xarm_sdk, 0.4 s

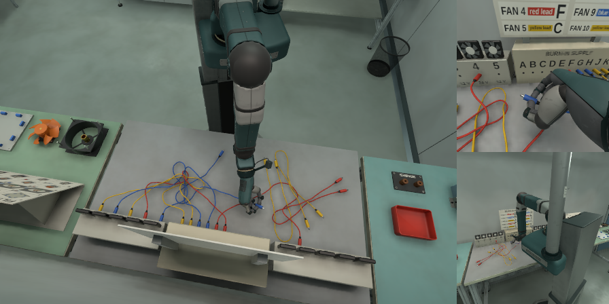R 604 4 50, 45 46 -77, 72 -69 0, 0, tips 19 35 106, 19 56 107, 7 45 63. Base. Camera 790 -132 943, -44 6 -90, 17 98 -1
arm.set_servo_cartesian([604.0, 4.2, 50.4, -180.0, -40.0, 46.1])
arm.set_gripper_position(3)
arm.move_thumb(18.5, 35.2, 105.9)
arm.move_index(18.6, 55.7, 107.3)
arm.move_middle(6.7, 45.3, 62.8)
base.move(0.0, 0.0, 0.0)

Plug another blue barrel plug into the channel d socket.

arm.set_servo_cartesian([661.5, 17.1, 45.2, -167.3, -42.9, 31.5])
arm.set_gripper_position(0)
arm.move_thumb(19.5, 50.2, 97.9)
arm.move_index(21.6, 41.7, 99.3)
arm.move_middle(6.7, 45.4, 62.8)
base.move(0.1, 0.0, 0.0)
